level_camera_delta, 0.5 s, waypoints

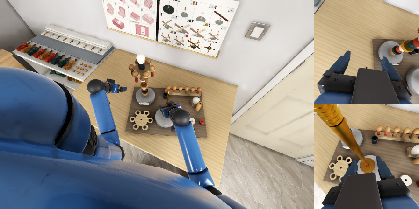R 56 672 406, -20 71 68, 96 0 29, 58. L -251 662 542, 15 77 62, 97 0 -24, 94. Base. Camera 830, 0 85 53, 100 0 0

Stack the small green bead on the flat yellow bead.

R528491459504508501500 L500500500 B500500500
